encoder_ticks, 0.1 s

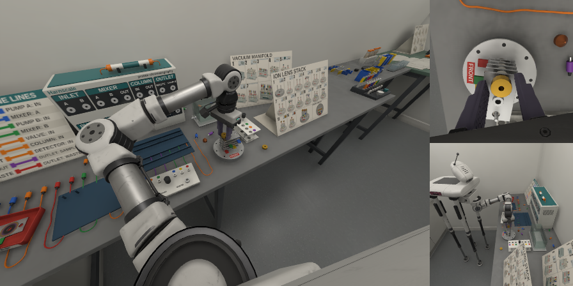R joints -33 99 75 110 76 101 162, 656 -172 113, 0 0 -100, 87 49 0, 33. Torso joints 612. Base. Camera 248 -21 505, 67 -18 -71, -26 -96 0
1668,3174,2896,3296,2913,3200,3891,33,612,0,0,2048

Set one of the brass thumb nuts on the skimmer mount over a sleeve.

1668,3174,2896,3296,2913,3199,3888,38,612,0,0,2048
